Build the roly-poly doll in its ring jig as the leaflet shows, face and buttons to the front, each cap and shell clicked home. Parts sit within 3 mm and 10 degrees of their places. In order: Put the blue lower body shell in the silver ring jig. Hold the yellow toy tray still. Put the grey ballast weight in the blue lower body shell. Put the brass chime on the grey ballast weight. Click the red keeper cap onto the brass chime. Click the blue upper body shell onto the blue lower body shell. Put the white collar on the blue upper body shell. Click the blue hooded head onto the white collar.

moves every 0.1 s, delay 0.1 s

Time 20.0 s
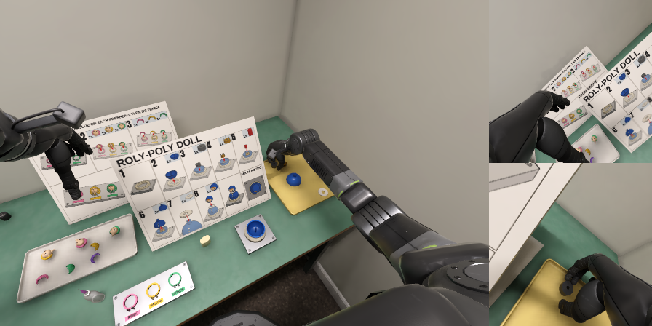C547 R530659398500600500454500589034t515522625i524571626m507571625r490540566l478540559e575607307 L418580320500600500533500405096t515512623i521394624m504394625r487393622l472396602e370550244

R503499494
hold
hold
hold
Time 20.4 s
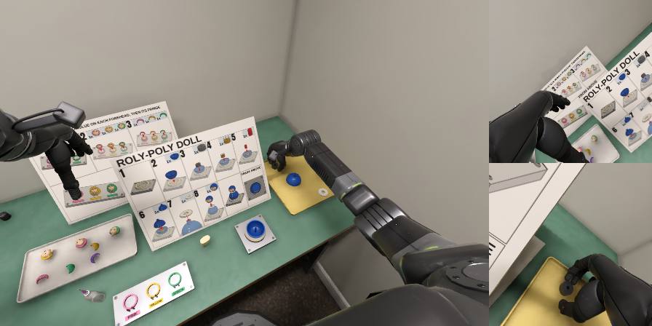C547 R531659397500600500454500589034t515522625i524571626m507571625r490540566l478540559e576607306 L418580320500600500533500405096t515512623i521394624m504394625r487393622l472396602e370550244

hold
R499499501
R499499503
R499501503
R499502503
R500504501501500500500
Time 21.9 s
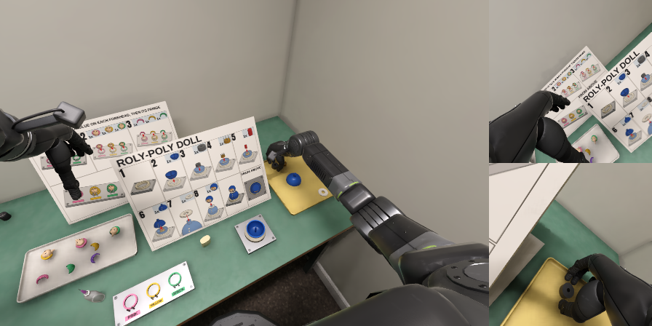C547 R530661398500600500454500589034t515522625i524571626m507571625r490540566l478540559e575607307 L418580320500600500533500405096t515512623i521394624m504394625r487393622l472396602e370550244

R501498500
R501497500
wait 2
R500498499
hold
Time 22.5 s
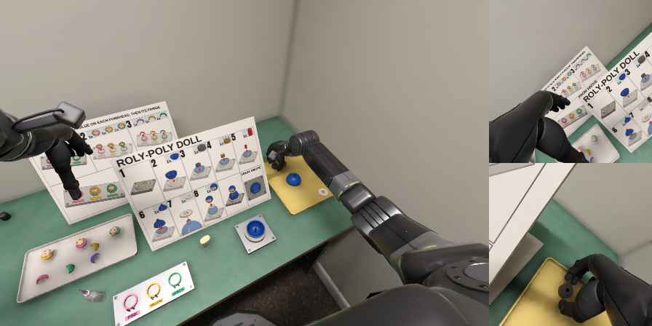C547 R530660398500600500454500589034t515522625i524571626m507571625r490540566l478540559e575607307 L418580320500600500533500405096t515512623i521394624m504394625r487393622l472396602e370550244

hold
Rt500505500i500495500m500496500
Rt500510500i500494500m500490500
Rt500505500i500494500m500495500
Rt500505500i500494500m500495500
Rt500502499i500498499m500499499
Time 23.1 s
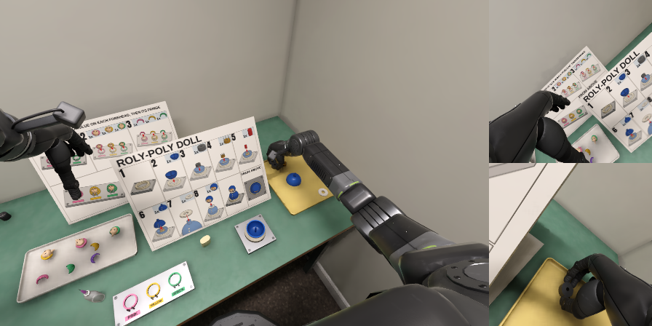C547 R530660398500600500454500589022t515529625i524566626m507565625r490540566l478540559e575607307 L418580320500600500533500405096t515512623i521394624m504394625r487393622l472396602e370550244

Rt501507498i499497499m500497499r500500498l501500499
Rt501511497i499496498m499496498r500500497l501500497
Rr500500497
Ri499494499m500495499r500500497l500500497
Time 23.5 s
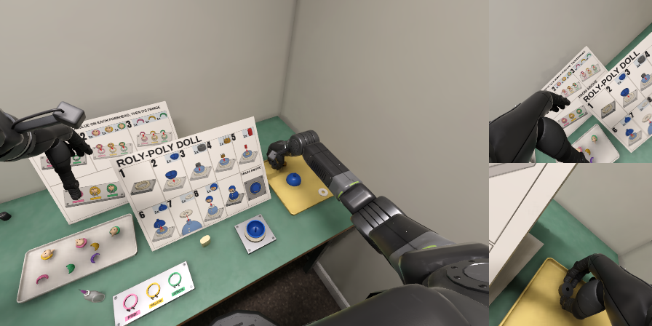C547 R530660398500600500454500589020t515530624i524565625m506564625r490540565l479540558e575607307 L418580320500600500533500405096t515512623i521394624m504394625r487393622l472396602e370550244

Rm500496499r500500497
Rr500500497l500500498
Rr500500497l500501498
hold
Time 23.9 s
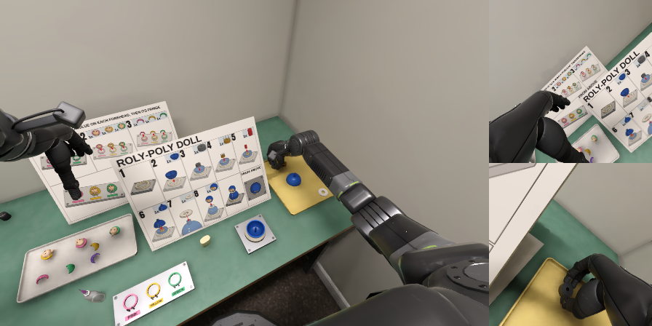C547 R530660398500600500454500589019t515530624i524565626m506563625r490540561l479540555e575607307 L418580320500600500533500405096t515512623i521394624m504394625r487393622l472396602e370550244

R500498499r500501497l500501498
R500490499
R500479498
R503468491r499501499l500501498
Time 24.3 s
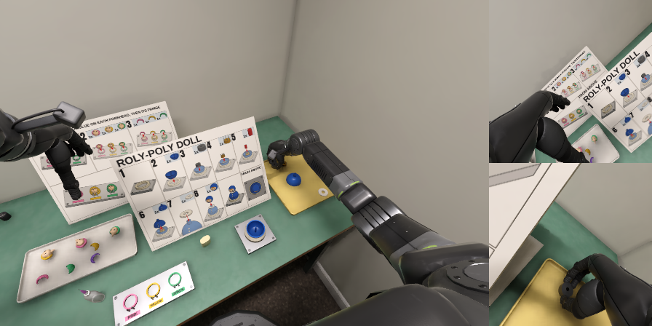C547 R530657398500600500454500589019t515530624i524565626m506563625r491541557l478541552e576607307 L418580320500600500533500405096t515512623i521394624m504394625r487393622l472396602e370550244

R506463480
R511471465
R514484452t500511497i499493498m500495498r500501499
R516494445t500513497
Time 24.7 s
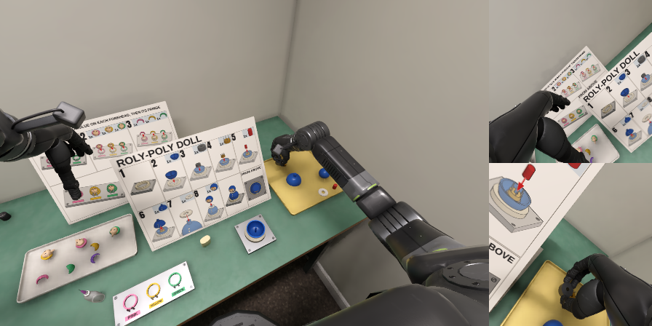C547 R533646389500600501454499589019t515530624i524565626m506563625r490542557l478542551e584607303 L418580320500600500533500405096t515512623i521394624m504394625r487393622l472396602e370550244

R515497443t501514496i499492498m500494498r500501499
R510498444
R504498443t501513496
R494498444i499492497
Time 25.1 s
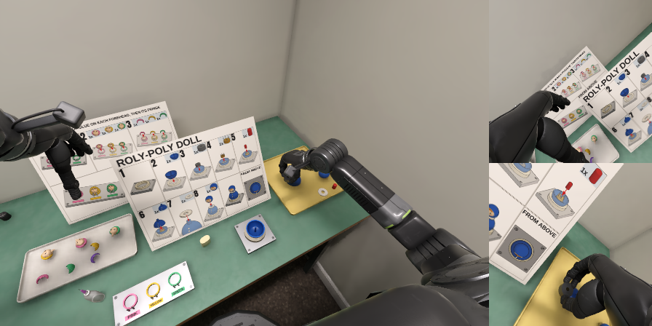C547 R538645365500600501454499589018t515531624i524565626m506563625r490543556l478542551e601608285 L418580320500600500533500405096t515512623i521394624m504394625r487393622l472396602e369550245

R484497445
R474497450
R466498453
R460498459
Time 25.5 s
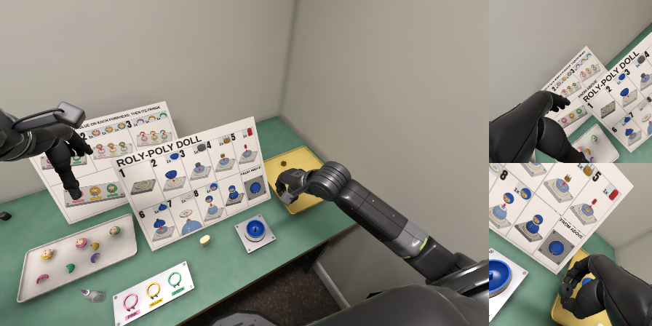C547 R530644345500600501454499589018t514530624i524564625m506563625r490543556l478542551e602611275 L418580320500600500533500405096t515512623i521394624m504394625r487393622l472396602e369550245

R457498462
R458498466499499501500
R461501469
R471507476
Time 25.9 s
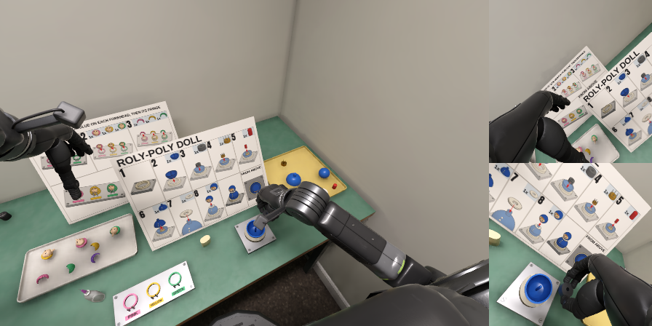C547 R514644331499600500453500588018t514530624i524564625m506563625r490543556l478542551e591619272 L418580320500600500533500405096t515512623i521394624m504394625r487393622l472396602e370550245

R483512486t502512497i499494499m500495498r500501500
R494510494t502510497m500496498
R498505498t501509498i499495499
hold
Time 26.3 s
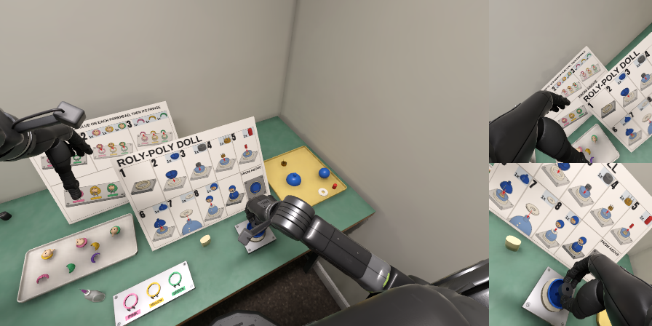C547 R509648327500600500453500588019t515530624i524565626m506563625r490543556l478542551e588622270 L418580320500600500533500405096t515512623i521394624m504394625r487393622l472396602e370550245

R501500500
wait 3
R501499501
hold
hold
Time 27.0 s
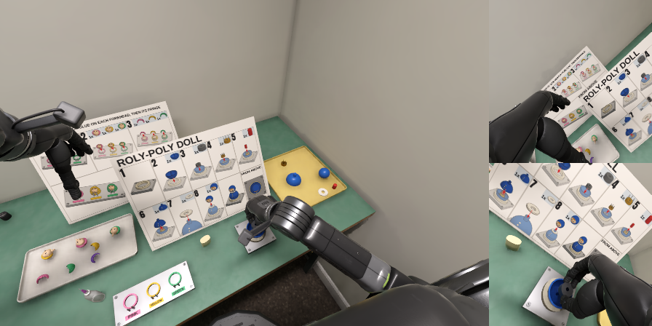C547 R509648327499600500453500588019t515530624i524565626m506563625r490543556l478542551e588622270 L418580320500600500533500405096t515512623i521394624m504394625r487393622l472396602e370550245

R501499500
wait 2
Rm500497499
R500500500
R500501500
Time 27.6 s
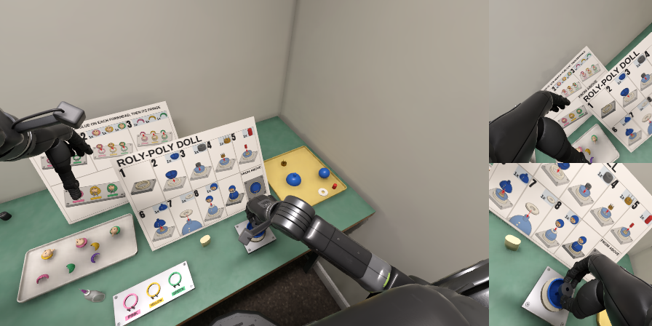C547 R509648328499600500453500588019t515530624i524565626m506563625r490543556l478542551e588622270 L418580320500600500533500405096t515512623i521394624m504394625r487393622l472396602e370550245

R500503499
R501504499
R501504500
R500504500
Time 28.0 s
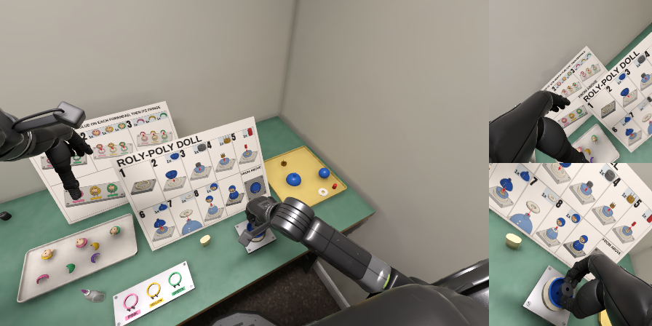C547 R509649327499600500453500588019t515530624i524565626m506563625r490543556l478542551e588622269 L418580320500600500533500405096t515512623i521394624m504394625r487393622l472396602e370550245

R500504500
R500504500
R501504500
R501504499
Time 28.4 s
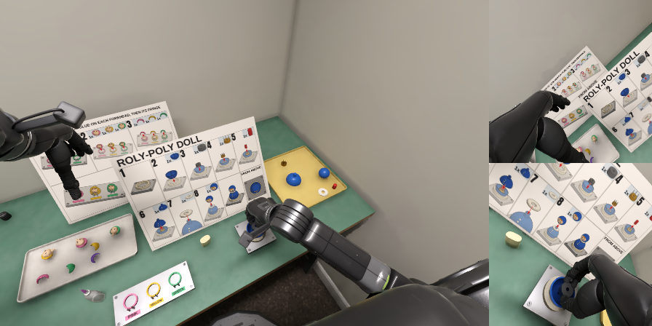C547 R509651328499600500453500588019t515530624i524565626m506563625r490543556l478542551e588622268 L418580320500600500533500405096t515512623i521394624m504394625r487393622l472396602e370550245

hold
R500500500
hold
hold
R500500500t501508497m500497499
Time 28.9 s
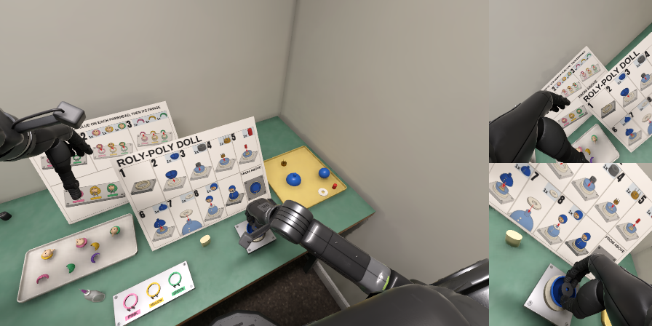C547 R509652328499600500453500588019t515530624i524565626m506563625r490543556l478542551e588622268 L418580320500600500533500405096t515512623i521394624m504394625r487393622l472396602e370550245

Rt500503499i500498499m500499499
Rt500499500i500501500m500501500
R501498499
R501494499t500498500i500502500m500502500
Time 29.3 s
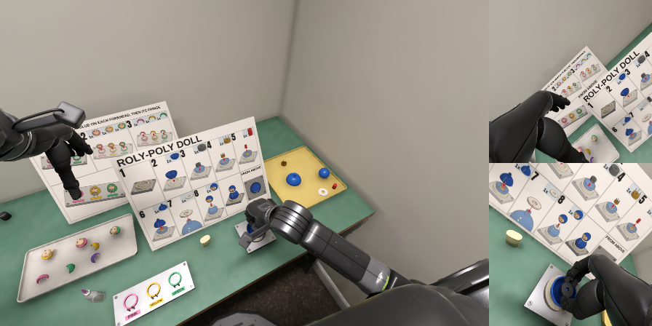C547 R509652328499600500453500588022t515529624i524566626m506564625r490543556l478542551e588622268 L418580320500600500533500405096t515512623i521394624m504394625r487393622l472396602e370550245

R501489500t500498500i500502500m500503500
R500487500t500497500r500498502l500499502
R500489500r500499503l500499503
R500493500t500499500r500498507l501498506
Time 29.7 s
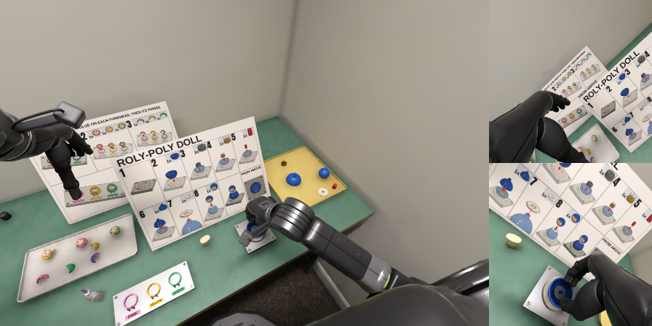C547 R509648327499600500453500588027t515526624i524568626m506567625r490542558l478541552e588622269 L418580320500600500533500405096t515512623i521394624m504394625r487393622l472396602e370550245

Rr500500505l501499503
Rr500499502l500500502
Rr500500502l500500502
hold
Rt500499500i499502500m500499500
Rt500491502i498511502m499493496r500500501
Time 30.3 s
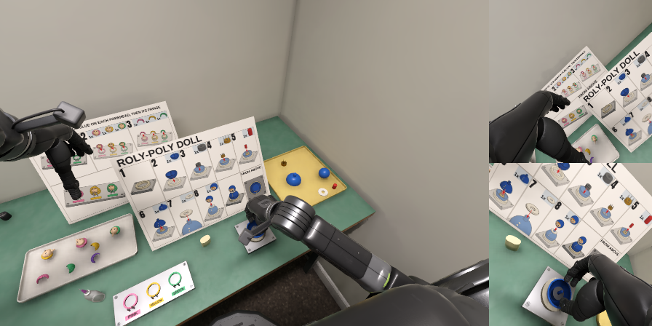C547 R509648327499600500453500588027t515526624i524568626m506567625r490541564l478540557e588622270 L418580320500600500533500405096t515512623i521394624m504394625r487393622l472396602e370550245

Rt500478502i497524502m498481478
Rt500468499i496532498m499479462r500499501l500500501
Rt501472497i495525496m502488460r500499501
Ri494514496m501496477r500499501
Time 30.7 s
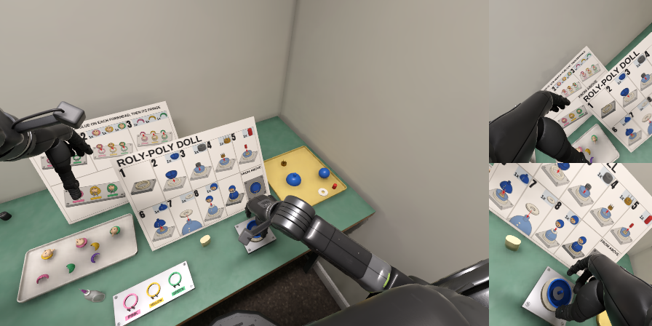C547 R509648327499600500453500588050t514505626i521592628m505548602r490541565l478540558e588622270 L418580320500600500533500405096t515512623i521394624m504394625r487393622l472396602e370550245

Rm500498490r500500501l501500501
Rt500497499m500499494
Rl500499501
hold
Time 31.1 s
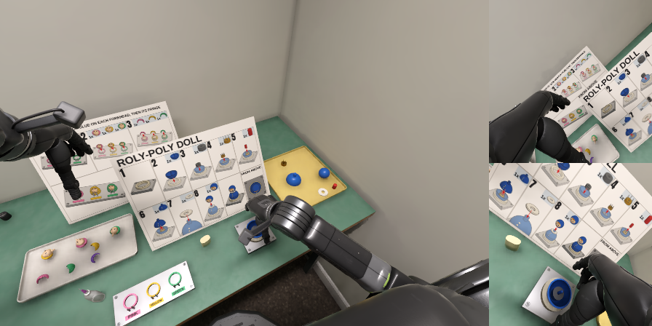C547 R509648327499600500453500588071t515488623i515606624m506543577r490540566l479540559e588622270 L418580320500600500533500405096t515512623i521394624m504394625r487393622l472396602e370550245

R501499500t500505501i500495501
R505495503t500511502i500488502
R512489508t500516501i500484501l501500500
R525489516t500513500i500486500
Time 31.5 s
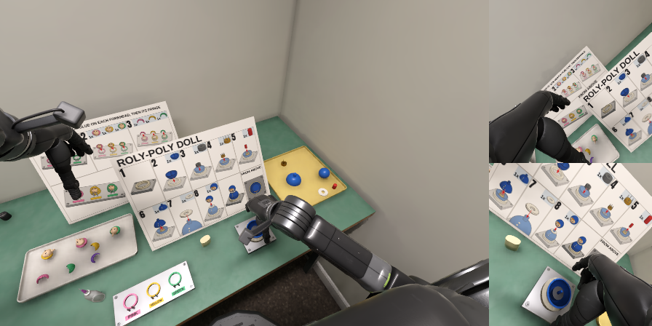C547 R511647328499600500453500588060t516495625i515597625m506544574r490540566l478539560e589621271 L418580320500600500533500405096t515512623i521394624m504394625r487393622l472396602e370550245

R537494522t499510500i500488500
R543499528t499511500i500488500
R544500533t500514500i500487500
R540501538i500488500
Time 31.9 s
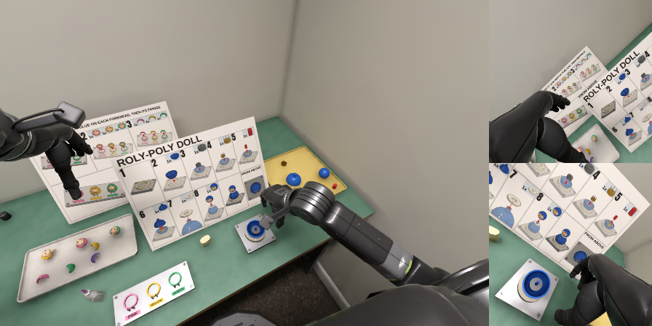C547 R524644338499600500453500588036t515511625i515579625m506544574r490540566l479539560e601613273 L418580320500600500533500405096t515512623i521394624m504394625r487393622l472396602e370550245

R534501543500501499500t500509500i500493500
R525500548t500508500i500495500
R518500552t500500499
R512500553t501511497i502484496m500500498r500500498l500500498
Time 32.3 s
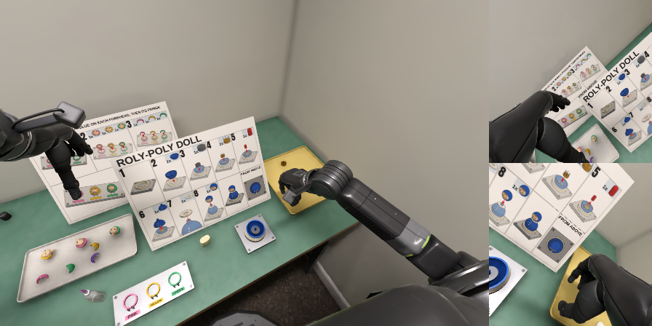C547 R536645355500600499454501589019t515523625i515570625m506544574r490540566l479539560e603607281 L418580320500600500533500405096t515512623i521394624m504394625r487393622l472396602e369550245

R507500554t500502500i500498500m500500501r499500500l500501500
R504500554t501510498i501492498m501500500r500500499l500500499
R502500555t500496502i499507502m500500501r500500501l500500501
R502500554t500497501i499505501
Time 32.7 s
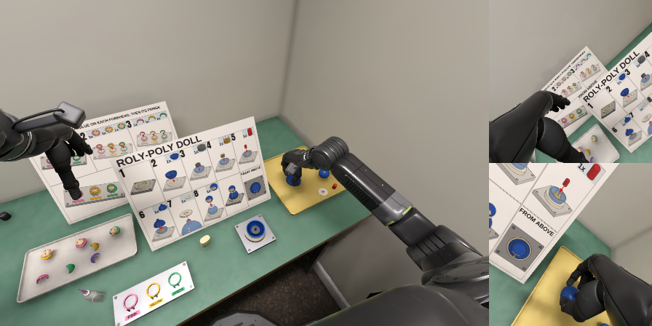C547 R539645374500600499454501589011t515528623i516563624m506544574r490540565l479539559e597607291 L418580320500600500533500405096t515512623i521394624m504394625r487393622l472396602e369550245

R502500554t499496501
R501506548i499502500
R500513538
R500519523
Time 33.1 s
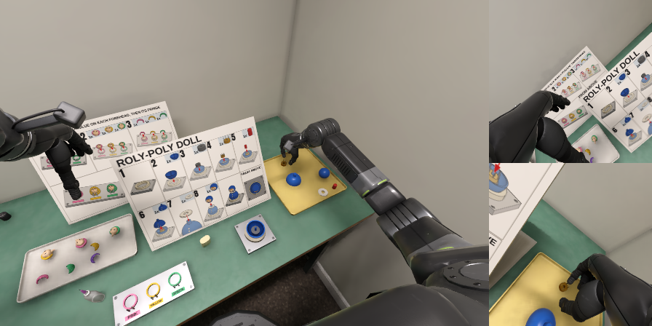C547 R540647397500600499453501589015t515526624i515568625m506544574r490540566l479539560e583603307 L418580320500600500533500405096t515512623i521394624m504394625r487393622l472396602e370550244

R501520511
R500515502
R500507499
R500501499
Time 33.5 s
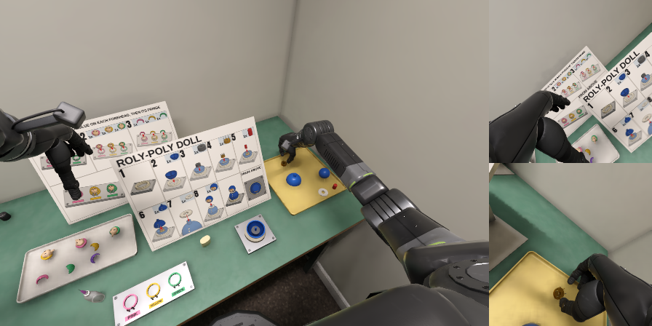C547 R540654402500600499454500589015t515526624i515568625m506544574r490540566l479539560e579603309 L418580320500600500533500405096t515512623i521394624m504394625r487393622l472396602e370550244

hold
hold
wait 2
R500498498
hold
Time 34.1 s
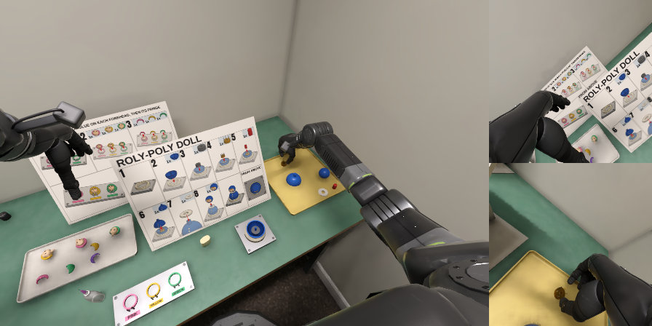C547 R540654402500600500454500589015t515526624i515568625m506544574r490540566l479539560e579603309 L418580320500600500533500405096t515512623i521394624m504394625r487393622l472396602e370550244

hold
R500499499
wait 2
R499504499
R499508499
R500511499
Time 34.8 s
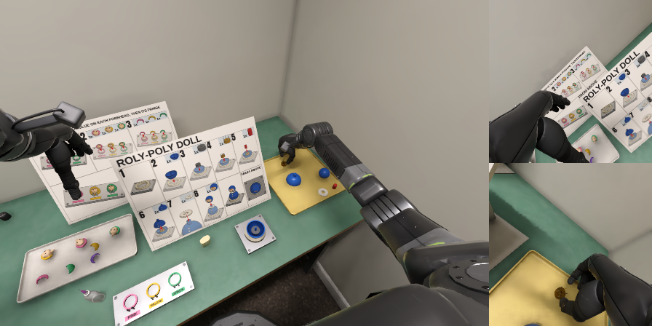C547 R540656402500600500454500589015t515526624i515568625m506544574r490540566l479539560e579604308 L418580320500600500533500405096t515512623i521394624m504394625r487393622l472396602e370550244

R501510499
hold
hold
R500499499
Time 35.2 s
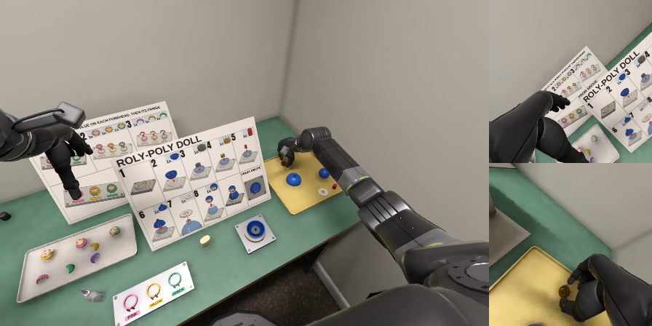C547 R540659402500600500454500589015t515526624i515568625m506544574r490540566l479539560e578604308 L418580320500600500533500405096t515512623i521394624m504394625r487393622l472396602e370550244

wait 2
Rt500505500i500495500
Rt500511500i501490500
Rt500503500i500498500
Rt501505499i501495499m500500497r500500497l500500498
Rt500501500i500498500m500500501r500499500l501500500
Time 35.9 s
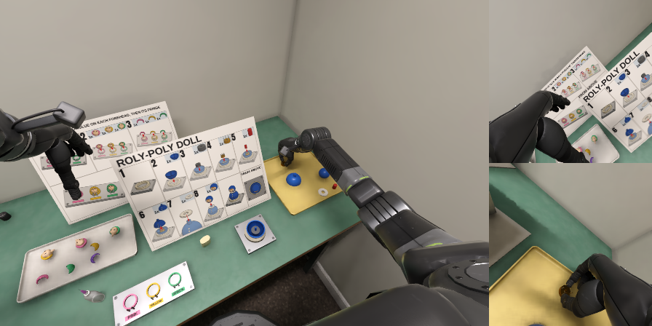C547 R540659402500600500454500589006t515532624i516562625m506544574r490540566l479539559e578604308 L418580320500600500533500405096t515512623i521394624m504394625r487393622l472396602e370550244

Rt501505499i501494499m500500499r500500499l500500499
Rt500505499m500500497r500501498l500501498
R500499499i500494499m500500497r500500497l500500497
Rt500505499m500500497r500500497l501501498
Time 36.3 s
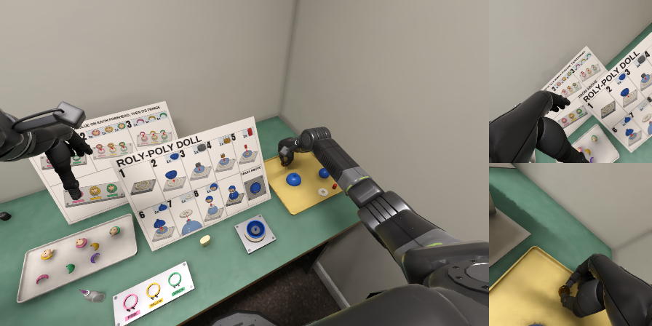C547 R540659402500600500454500589004t515533624i516560625m506544571r490541563l478540557e578604308 L418580320500600500533500405096t515512623i521394624m504394625r487393622l472396602e370550244

Rm500500497r500500497l501501498
Ri501496498m500500497l500501498
hold
Rm500500498r500501499l500500499
